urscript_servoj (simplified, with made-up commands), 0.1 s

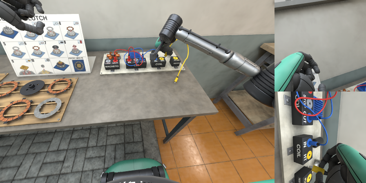R joints 83 42 -69 96 33 -84 4, 639 -233 121, 23 -66 -72, 88 45 -14, 1, tips 18 34 107, 19 55 108, 7 45 63, -10 43 56, -22 42 51. L joints 35 38 12 128 57 -69 28, 526 229 310, 55 -51 -66, -78 -2 -63, 14, tips 17 -26 106, 17 -67 108, 7 -43 74, -10 -40 66, -21 -39 59. Torso joints 221. Base. Head -6 42. Camera 148 -8 406, 63 -8 -77, -10 -99 2
right: servoj([1.4516, 0.7250, -1.2007, 1.6779, 0.5834, -1.4624, 0.0658])
right: rq_move(252)
right: set_thumb([0.018, 0.034, 0.107])
right: set_index([0.019, 0.055, 0.108])
right: set_middle([0.007, 0.045, 0.063])
right: set_ring([-0.010, 0.043, 0.056])
right: set_little([-0.022, 0.042, 0.051])
left: servoj([0.6193, 0.6635, 0.2075, 2.2395, 0.9970, -1.2123, 0.4923])
left: rq_move(217)
left: set_thumb([0.017, -0.026, 0.106])
left: set_index([0.017, -0.067, 0.108])
left: set_middle([0.007, -0.043, 0.074])
left: set_ring([-0.010, -0.040, 0.066])
left: set_little([-0.021, -0.039, 0.059])
set_torso([0.221])
set_base([0.000, 0.000, 0.0000])
set_head([-0.1032, 0.7329])

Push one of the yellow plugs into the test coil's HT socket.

right: servoj([1.4469, 0.6519, -1.2700, 1.5809, 0.3821, -1.4488, 0.1430])
right: rq_move(255)
right: set_thumb([0.019, 0.049, 0.097])
right: set_index([0.022, 0.038, 0.097])
right: set_ring([-0.011, 0.044, 0.055])
right: set_little([-0.021, 0.041, 0.051])
left: servoj([0.6185, 0.6632, 0.2082, 2.2384, 0.9982, -1.2114, 0.4910])
left: set_index([0.018, -0.068, 0.108])
left: set_middle([0.007, -0.044, 0.073])
left: set_little([-0.021, -0.039, 0.060])
